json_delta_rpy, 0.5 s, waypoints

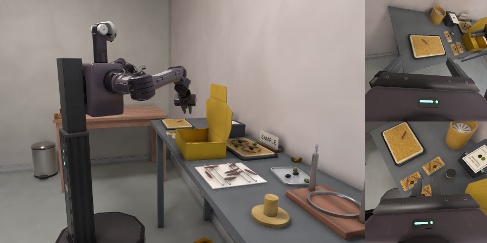R 426 -278 150, 51 45 -73, 66 -75 0, 21. L 470 226 233, 42 -66 -62, -65 -70 31, 110. Base. Camera -441 -1415 394, 58 79 -21, 81 -59 1

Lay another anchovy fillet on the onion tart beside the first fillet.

{"right": {"position": {"x": -71.1, "y": -106.5, "z": 12.6}, "rotation": {"roll": -0.2, "pitch": 0.3, "yaw": 1.5}}, "left": {"position": {"x": -0.3, "y": 0.0, "z": -0.1}, "rotation": {"roll": 0.0, "pitch": -0.1, "yaw": 0.1}}}
